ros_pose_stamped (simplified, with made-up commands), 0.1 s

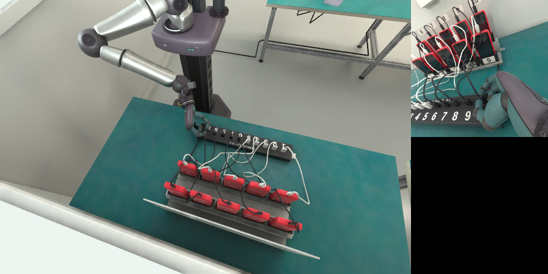R 434 235 45, 14 84 -52, 98 -19 -5, 0, tips 18 37 106, 19 55 108, 6 45 63, -11 43 56, -22 42 50. Base. Camera 796 372 754, -42 -18 -89, -28 96 -6
pose: {position: {x: 0.4343, y: 0.2346, z: 0.0446}, orientation: {x: -0.681, y: -0.544, z: -0.363, w: 0.330}}
gripper: {position: 0.0000}
thumb: {thumb_x: 0.0178, thumb_y: 0.0373, thumb_z: 0.1059}
index: {index_x: 0.0191, index_y: 0.0552, index_z: 0.1082}
middle: {middle_x: 0.0064, middle_y: 0.0451, middle_z: 0.0626}
ring: {ring_x: -0.0109, ring_y: 0.0430, ring_z: 0.0557}
little: {little_x: -0.0222, little_y: 0.0424, little_z: 0.0504}
base: {forward: 0.0000, left: 0.0000, turn_left: 0.000}

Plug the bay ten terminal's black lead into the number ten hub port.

pose: {position: {x: 0.4335, y: 0.2355, z: 0.0399}, orientation: {x: -0.684, y: -0.548, z: -0.348, w: 0.333}}
gripper: {position: 0.0006}
thumb: {thumb_x: 0.0196, thumb_y: 0.0554, thumb_z: 0.0950}
index: {index_x: 0.0226, index_y: 0.0371, index_z: 0.0950}
middle: {middle_x: 0.0064, middle_y: 0.0451, middle_z: 0.0627}
ring: {ring_x: -0.0108, ring_y: 0.0432, ring_z: 0.0553}
little: {little_x: -0.0216, little_y: 0.0425, little_z: 0.0503}
base: {forward: 0.0000, left: -0.0001, turn_left: 0.000}
